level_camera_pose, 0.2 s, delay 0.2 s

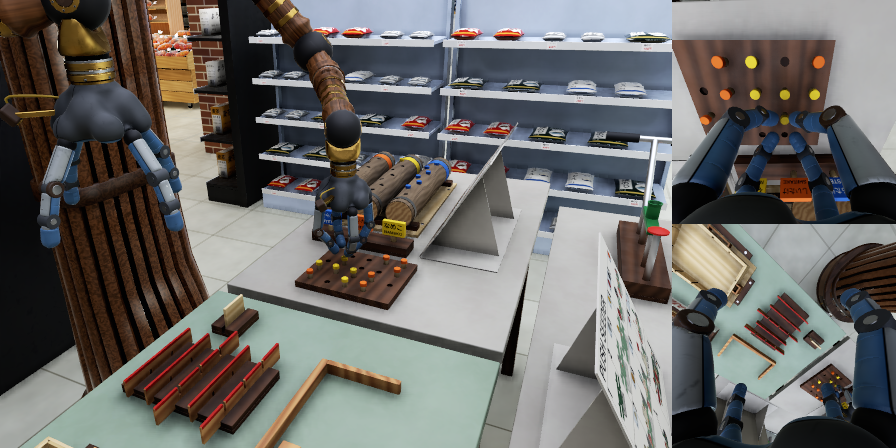R -326 282 705, 0 100 0, 48 0 87, 195, tips 0 -110 179, 109 0 179, 0 109 179, -109 0 179. L 8 554 1102, 0 100 0, -95 0 -31, 28, tips 0 24 178, 24 0 179, 0 -24 179, -24 0 179. Base. Camera 621, -1 41 91, 100 2 0
R419571426500600500548500587195t500500500i500500500m500500500r500500500 L502638526500600500405500469028t500500500i500500500m500500500r500500500 B500500500

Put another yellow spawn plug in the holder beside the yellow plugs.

L502644525500600500405500469018t500495501i495500500m500505500r505500500
